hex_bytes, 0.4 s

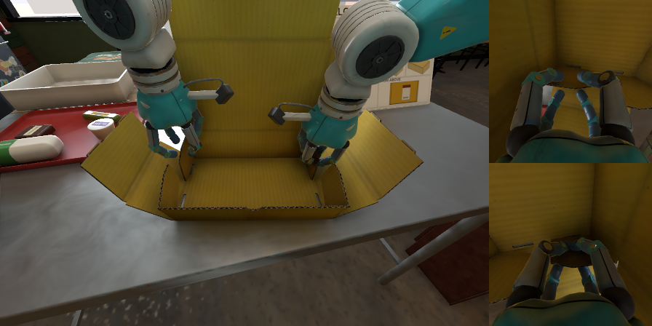R 139 250 291, 1 98 22, 75 -15 64, 1, tips 0 -8 122, 9 0 122, 0 7 122, -7 0 123. L -117 215 291, -1 98 21, 75 14 -65, 33, tips 0 23 123, 23 0 123, 0 -23 123, -23 0 123. Base. Head 0 42. Camera 292, 0 67 74, 100 0 0

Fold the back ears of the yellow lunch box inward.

800800800800800800FFF8008008008008008008008008008008008007EC8616B65A0995841A3E8008458008438008018007BC8007BC800801800800800800800
